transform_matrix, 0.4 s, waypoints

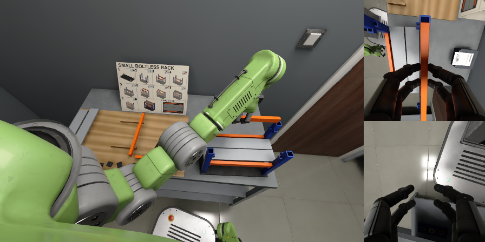R 158 -221 516, -1 -21 -98, -31 93 -19, 40, tips 18 -28 147, 18 28 147, -18 28 147, -18 -28 147. L 538 -58 1108, 8 3 -100, 95 30 8, 9, tips 18 11 146, 18 -14 146, -18 -13 146, -18 12 146. Base. Head 20 55. Camera 101 23 1625, 54 20 -82, 34 -94 0
right matrix: -0.950 -0.312 -0.010 0.158 -0.304 0.930 -0.205 -0.221 0.074 -0.192 -0.979 0.516; gripper: 0.040; thumb: 0.018 -0.028 0.147; index: 0.018 0.028 0.147; middle: -0.018 0.028 0.147; ring: -0.018 -0.028 0.147
left matrix: -0.298 0.951 0.077 0.538 0.954 0.297 0.033 -0.058 0.008 0.083 -0.997 1.108; gripper: 0.009; thumb: 0.018 0.011 0.146; index: 0.018 -0.014 0.146; middle: -0.018 -0.013 0.146; ring: -0.018 0.012 0.146
base: 0.000 0.000 0.000
head: 0.348 0.958

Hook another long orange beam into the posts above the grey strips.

right matrix: -0.950 -0.312 -0.010 0.158 -0.304 0.930 -0.206 -0.220 0.074 -0.192 -0.979 0.517
left matrix: -0.291 0.951 0.109 0.541 0.957 0.290 0.024 -0.057 -0.008 0.111 -0.994 1.098; gripper: 0.000; thumb: 0.018 0.002 0.142; index: 0.018 0.000 0.140; middle: -0.018 0.001 0.140; ring: -0.018 0.001 0.141
base: 0.000 -0.001 0.000
